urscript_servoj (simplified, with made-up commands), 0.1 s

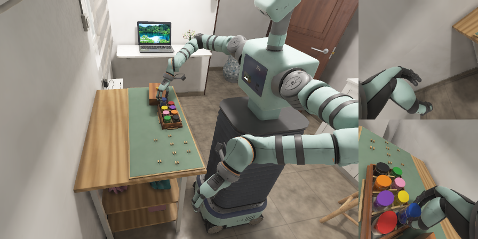R joints 47 78 -57 115 77 -45 29, 465 -249 94, 0 1 -100, 80 61 1, 30, tips 13 16 105, 20 59 106, 5 59 105. L joints 46 102 -60 121 65 -60 99, 442 438 146, 0 -1 -100, -90 -43 0, 50, tips 12 -8 104, 20 -70 105, 5 -70 105. Torso joints 250. Base. Camera 617 729 695, -20 -77 -60, -98 21 6
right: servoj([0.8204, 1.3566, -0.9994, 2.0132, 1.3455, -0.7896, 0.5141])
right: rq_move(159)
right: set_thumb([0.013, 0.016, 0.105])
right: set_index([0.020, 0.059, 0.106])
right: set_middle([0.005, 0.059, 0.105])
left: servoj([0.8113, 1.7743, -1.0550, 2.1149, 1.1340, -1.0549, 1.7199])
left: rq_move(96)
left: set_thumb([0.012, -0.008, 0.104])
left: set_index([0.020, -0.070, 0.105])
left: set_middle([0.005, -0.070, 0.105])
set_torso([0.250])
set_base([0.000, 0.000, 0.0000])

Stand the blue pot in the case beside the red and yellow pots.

right: servoj([0.7908, 1.3271, -1.0070, 1.9884, 1.2979, -0.7657, 0.5088])
right: rq_move(206)
right: set_thumb([0.014, 0.028, 0.103])
right: set_index([0.019, 0.053, 0.104])
right: set_middle([0.005, 0.054, 0.103])
left: rq_move(94)
left: set_index([0.020, -0.071, 0.105])
left: set_middle([0.005, -0.071, 0.105])
set_base([0.000, 0.000, -0.0003])
